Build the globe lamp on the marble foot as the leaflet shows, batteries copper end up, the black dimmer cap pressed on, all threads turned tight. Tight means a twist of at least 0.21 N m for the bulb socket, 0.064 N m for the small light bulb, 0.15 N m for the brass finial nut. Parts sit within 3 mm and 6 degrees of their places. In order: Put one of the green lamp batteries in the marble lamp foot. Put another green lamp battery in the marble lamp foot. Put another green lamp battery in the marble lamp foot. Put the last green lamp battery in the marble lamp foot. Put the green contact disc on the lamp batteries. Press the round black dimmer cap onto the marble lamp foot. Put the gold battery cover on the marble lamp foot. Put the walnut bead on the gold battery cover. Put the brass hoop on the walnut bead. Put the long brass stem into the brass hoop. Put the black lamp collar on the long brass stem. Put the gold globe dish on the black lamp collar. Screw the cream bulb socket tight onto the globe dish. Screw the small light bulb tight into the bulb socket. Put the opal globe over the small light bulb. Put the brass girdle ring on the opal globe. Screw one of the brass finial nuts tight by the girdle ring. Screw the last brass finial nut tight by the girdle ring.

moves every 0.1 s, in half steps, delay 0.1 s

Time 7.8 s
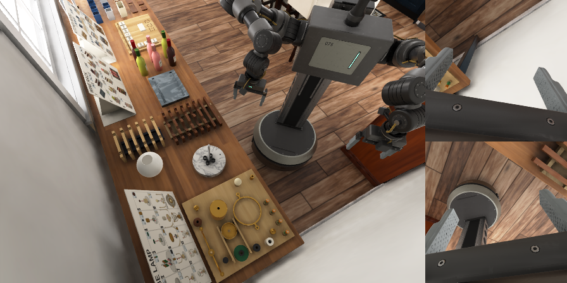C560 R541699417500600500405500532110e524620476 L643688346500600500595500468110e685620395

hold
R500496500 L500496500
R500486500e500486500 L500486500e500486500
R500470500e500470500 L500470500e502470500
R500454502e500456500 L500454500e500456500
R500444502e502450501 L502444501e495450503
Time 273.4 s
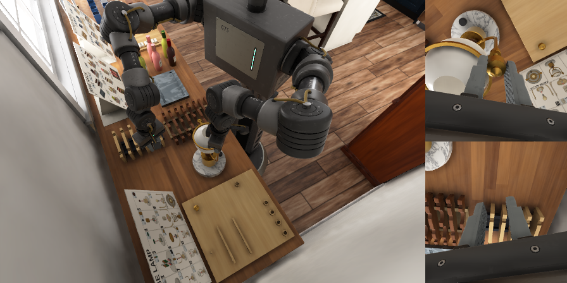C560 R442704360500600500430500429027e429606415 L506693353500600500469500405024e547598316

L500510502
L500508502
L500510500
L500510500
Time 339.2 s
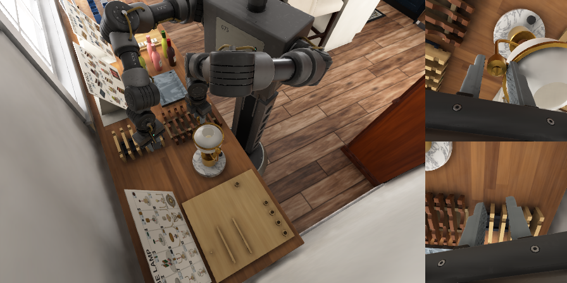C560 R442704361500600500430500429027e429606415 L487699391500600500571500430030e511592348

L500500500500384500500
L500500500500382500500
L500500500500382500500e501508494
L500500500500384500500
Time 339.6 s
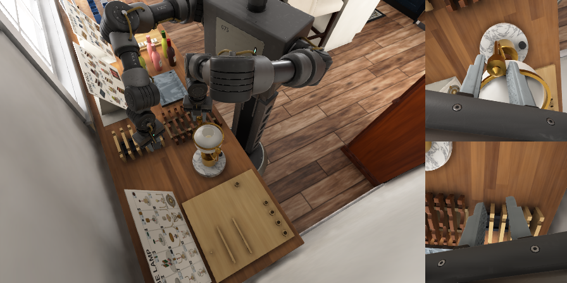C560 R442704360500600500430500429027e429606415 L487699391500600500600500502030e511594347

L502498500500384500500
L502498500500384500500
L500500500500382500500e499508496
L500502500500384498500
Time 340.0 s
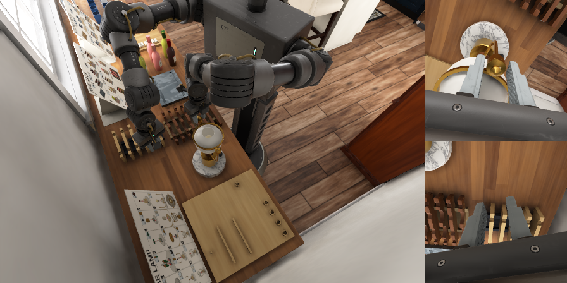C560 R442704361500600500430500429027e429606415 L487699391500600501568499573030e511596345

L500500500500384498500
L500500502498382500500
L500500500498382500500
L500500502500384500500e500508498
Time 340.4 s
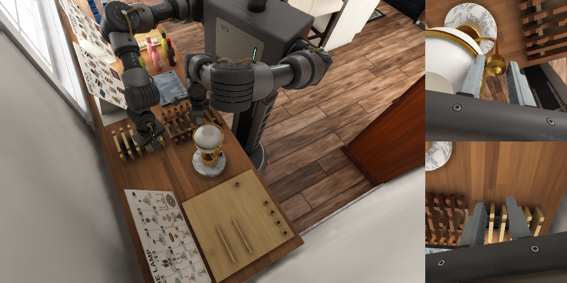C560 R442704360500600500430500429027e429606415 L487699391500600500494500600030e511598344

L500500500500384500500
L500500500500384500500
L500500500500382500500
L500500500500382498500e499508496
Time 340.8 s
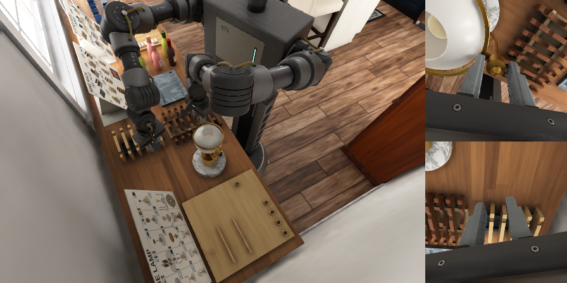C560 R442704360500600500430500429027e429606415 L487699391500600500424500565030e511601343

L500500500500382498500
L500500500500382500500
L500500500500384500500
L502500500500384500500e500506498
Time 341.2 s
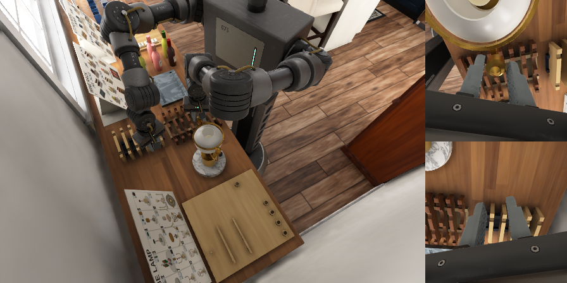C560 R442704360500600500430500429027e429606415 L487699391500600500401500490030e511603342

L502500500500384498500
L500498500500382498500
L500500502500388500500
L500500502498406500500
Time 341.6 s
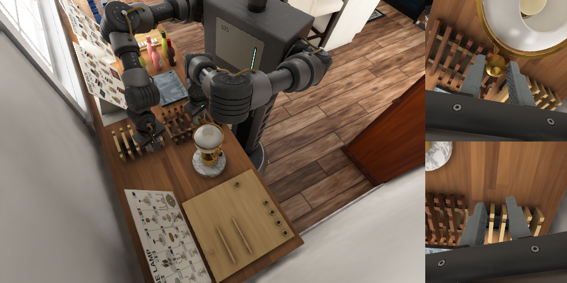C560 R442704360500600500430500429027e429606415 L487699391501600500438501421030e511605341

L500500500500430500500
L500500500500460500500
hold
hold
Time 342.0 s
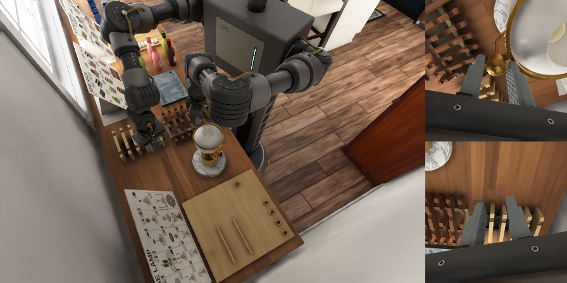C560 R442704360500600500430500429027e429606415 L487699391500600500483500402030e511607340

L500500500500500500470
hold
hold
hold
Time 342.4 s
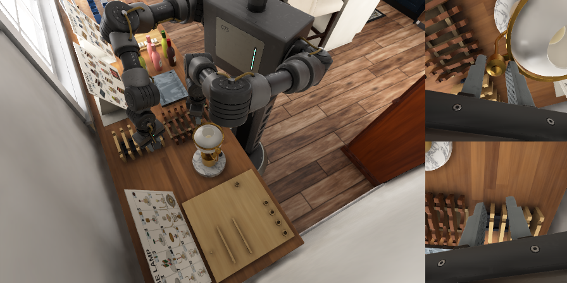C560 R442704360500600500430500429027e429606415 L487699391500600500486500401025e510607340

L500500500500504500500
L500500500500522500500e501490504
L500500500500548500500
L500500500500578500500
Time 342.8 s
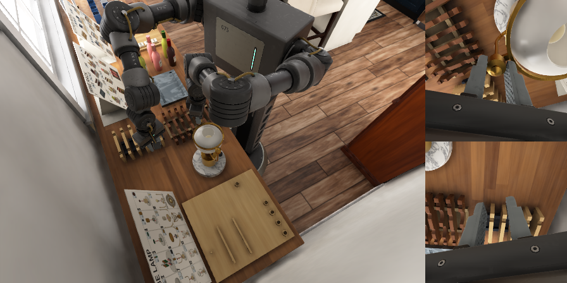C560 R442704360500600500430500429027e429606415 L487699391500600500481500402024e510606341

L500500500500602500500
L500500500500614500500
L500500500500618500500e499486506
L500500500500618500500
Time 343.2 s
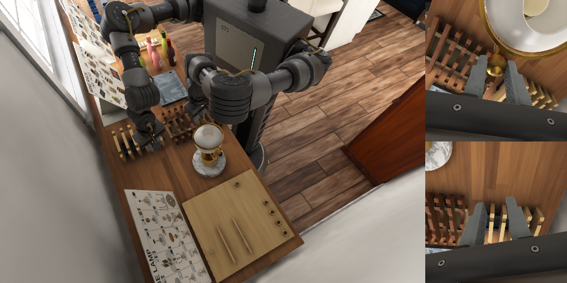C560 R442704361500600500430500429027e429606415 L487699391500600500426500432024e511605341

L500500500500616500500
L500500500500618500500
L500500500500616500500e501486506
L500500500500618500500
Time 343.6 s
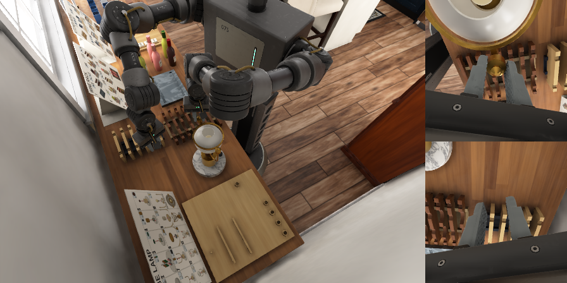C560 R442704361500600500430500429027e429606415 L487699391500600500400500506024e511602342

L500500500500616500500
L500500500500618500500
L500500500500618500500e499486506
L500500500500618500500
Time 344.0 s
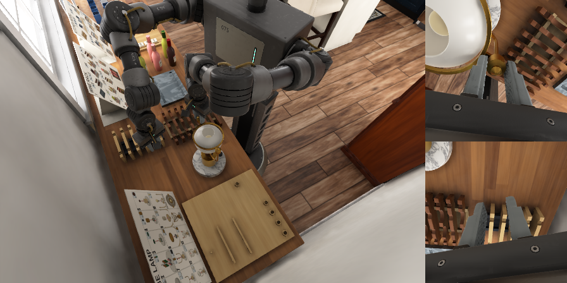C560 R442704360500600500430500429027e429606415 L487699391500600500435500576024e511600343

L500500500500618500500
L500500500502618500500
L500500500502618500500e502486508
L500500500500616500500
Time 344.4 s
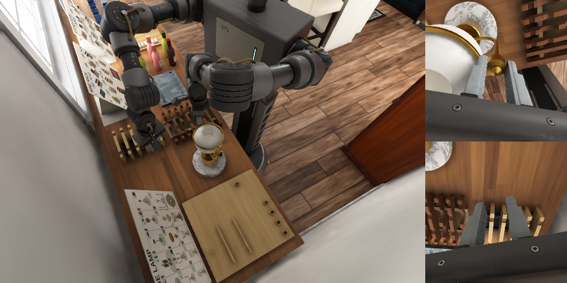C560 R442704361500600500430500429027e429606415 L487699391501600500511500599024e511598344

L500500500500616502500
L500500500500618500500
L500500502500618500500
L500500502502616500500e500488508
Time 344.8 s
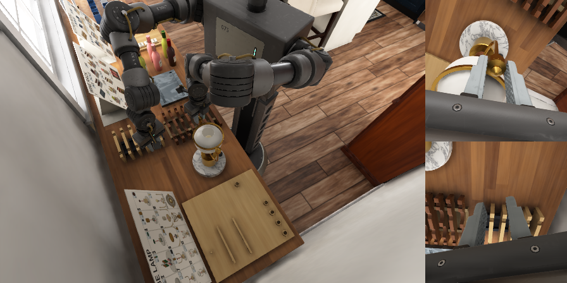C560 R442704360500600500430500429027e429606415 L487699391500600500579500561024e511596346

L500498502502616500500
L500498502502616500500
L500500502500618500500
L500500502500618500500
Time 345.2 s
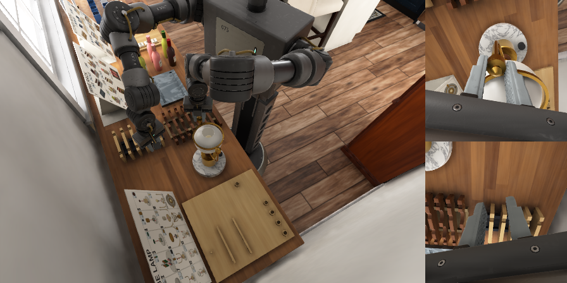C560 R442704360500600500430500429027e429606415 L487699391500600500599500486024e511594347

L500500502500614500500e500486510
L500500502500594500500
L500498502500570500500
L500498500500540500500
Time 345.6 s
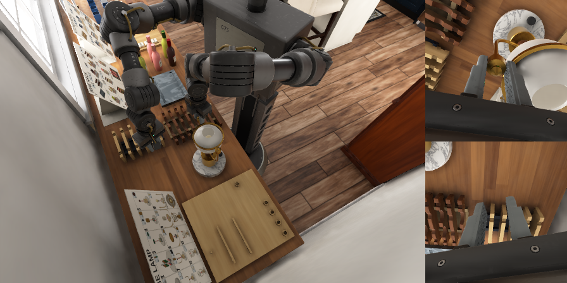C560 R442704360500600500430500429027e429606415 L487699391500600500563500422024e511592349

hold
hold
hold
hold
hold
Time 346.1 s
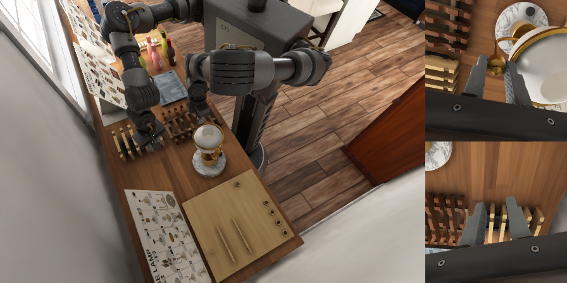C560 R442704360500600500430500429027e429606415 L487699391500600500548500412024e511591349

hold
hold
L500498502500500500510
L500496502500500500506
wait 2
L500500500500488500500
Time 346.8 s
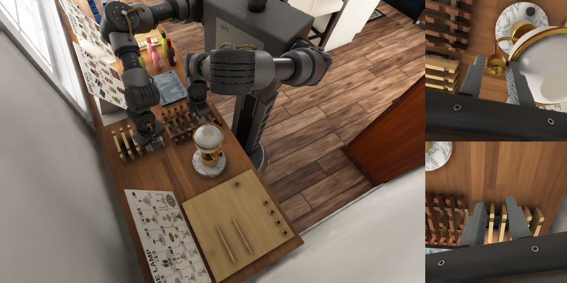C560 R442704360500600500430500429027e429606415 L487699391500600500548500412030e511591349

L500500500500468500500
L500500500500438500500
L502500500500412500500
L502502500500394500500e501508494
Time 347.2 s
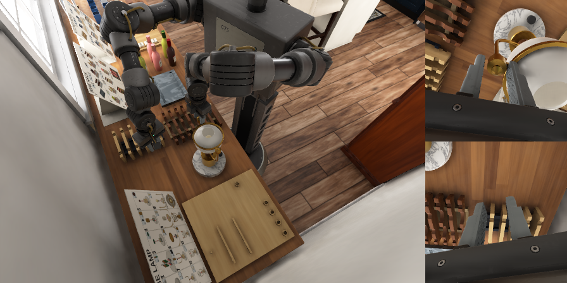C560 R442704360500600500430500429027e429606415 L487699391500600500571500429030e511592349

L500500500500386500500
L500500500500384500500
L500500500500386500500
L500500500500386500500e499508494
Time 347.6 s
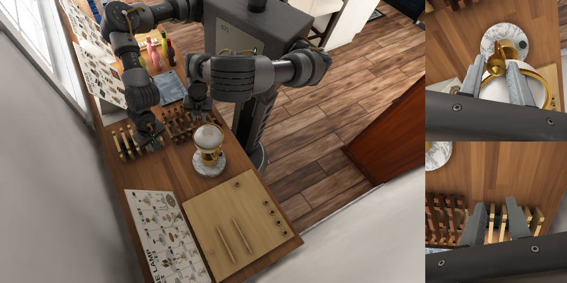C560 R442704361500600500430500429027e429606415 L487699391500600500600500499030e511594347

L500500500500384500500
L500500500500384500500
L500500500500386500500
L500500500500388500500e500506498
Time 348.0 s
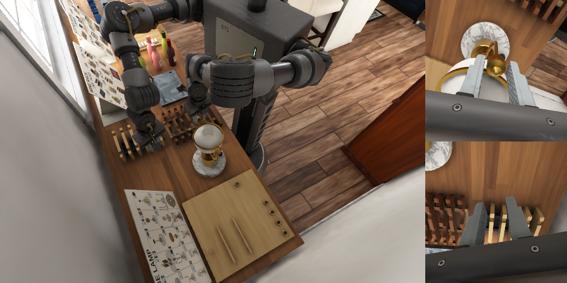C560 R442704360500600500430500429027e429606415 L487699391500600500577500563030e511596345

L500500500500386498500
L500500500500386498500
L500498502500386500500
L502500500498386500500
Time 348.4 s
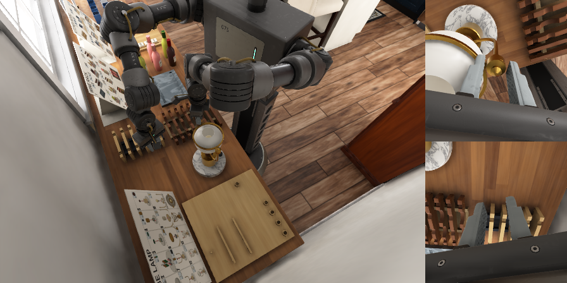C560 R442704361500600500430500429027e429606415 L487699391501600500501499600030e511598344

L502500501498384500500e499508496
L500500500500384500500
L498500500500384500500
L500500500500384500500e499508496
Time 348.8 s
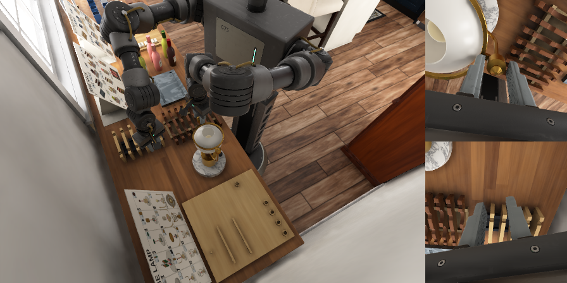C560 R442704360500600500430500429027e429606415 L487699391500600500430500571030e511600343

L500500500500384498500
L500500500500386498500
L500500500500388500500
L500500500500398500500e500504500
